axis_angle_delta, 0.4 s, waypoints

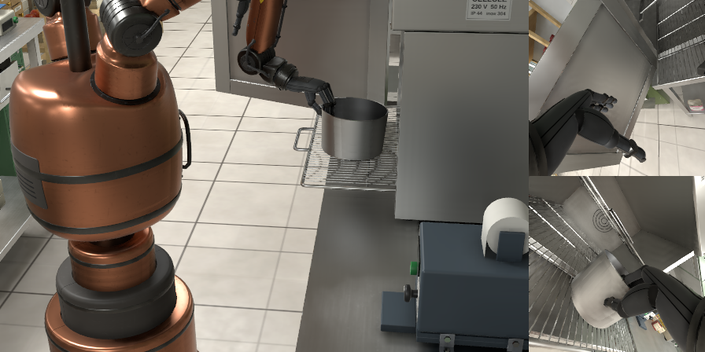R 415 -362 74, 17 -42 -89, 38 -80 46, 0, tips 13 30 104, 19 41 103, 4 41 104, -10 43 101. L 427 -49 207, 0 0 -100, -100 0 0, 81, tips 13 10 103, 18 -89 104, 3 -89 105, -11 -90 102. Camera -740 -1705 822, 52 72 -46, 80 -60 -2

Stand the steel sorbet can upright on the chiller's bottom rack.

right position: -0.1 0.0 -1.0; rotation: -0.96 -0.29 0.04 0.6; thumb: 0.4 3.3 -1.8; index: -0.4 -1.2 -0.6; middle: 0.0 -0.9 -0.6; ring: 0.1 -0.5 -0.2
left position: 0.0 0.0 0.0
